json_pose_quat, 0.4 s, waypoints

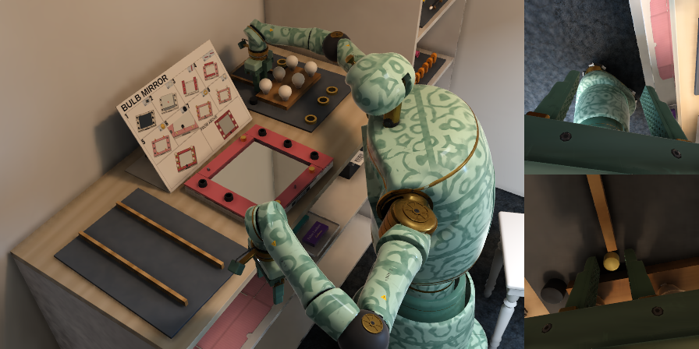R 513 -650 804, 0 1 -100, -51 -86 -1, 30. L 425 314 930, 1 0 -100, 49 -87 1, 72. Base. Camera 335 1131 2029, 8 -73 -68, -100 -6 -5
{"right": {"position": [0.513, -0.650, 0.804], "rotation": [0.006, -0.964, 0.267, 0.003], "gripper": 0.030}, "left": {"position": [0.425, 0.314, 0.930], "rotation": [0.004, 0.967, 0.253, 0.006], "gripper": 0.072}, "base": [0.000, 0.000, 0.000]}

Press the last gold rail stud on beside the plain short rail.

{"right": {"position": [0.513, -0.649, 0.803], "rotation": [0.004, -0.964, 0.267, -0.001], "gripper": 0.000}, "left": {"position": [0.425, 0.315, 0.929]}}
